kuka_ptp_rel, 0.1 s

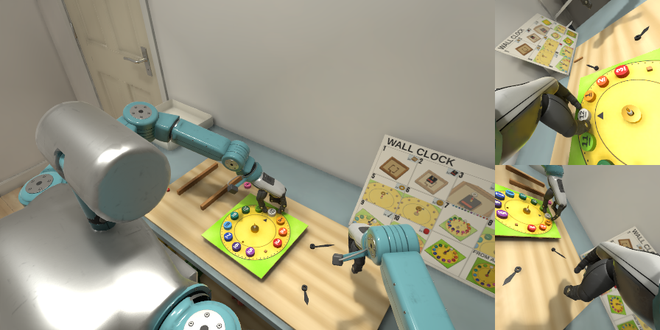R joints 100 80 -84 120 88 -56 7, 479 -303 148, 0 1 -100, 83 57 0, 19, tips 15 23 125, 15 71 125, 6 44 74. L joints 107 20 -112 88 86 -34 16, 560 -10 59, 0 -1 -100, -55 84 -1, 17, tips 16 -24 124, 15 -69 126, 6 -44 64. Torso joints 227. Base. Camera -8 -421 801, 58 52 -62, 64 -77 -4

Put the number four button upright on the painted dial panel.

R: PTP_REL {A1 0.10, A2 0.03, A3 0.07, A4 0.05, A5 0.06, A6 -0.10, A7 0.02}
R: GRIP(18.9)
L: PTP_REL {A1 1.57, A2 0.24, A3 -0.98, A4 0.81, A5 -0.69, A6 -0.13, A7 2.94}
L: GRIP(18.4)
L: SET_middle({middle_x 0.0, middle_y 0.0, middle_z 1.4})
